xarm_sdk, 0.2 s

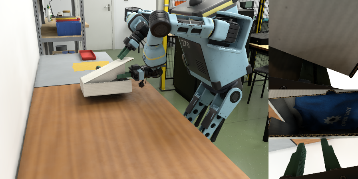R 492 -113 202, 68 2 -74, -2 100 0, 29. L 545 66 143, 100 6 -7, -6 100 -3, 3. Base. Camera 835 1349 561, -26 -90 -35, -96 28 0
right.set_servo_cartesian([492.3, -112.9, 202.2, 179.7, 42.6, -178.9])
right.set_gripper_position(226)
left.set_servo_cartesian([545.2, 65.9, 142.9, -157.1, 85.8, -153.5])
left.set_gripper_position(20)
base.move(0.0, 0.0, 0.0)

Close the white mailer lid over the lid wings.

right.set_servo_cartesian([493.4, -113.7, 201.5, 180.1, 42.5, -178.8])
left.set_servo_cartesian([543.9, 65.4, 126.4, -157.7, 84.9, -154.8])
left.set_gripper_position(24)
base.move(0.1, 0.0, 0.0)
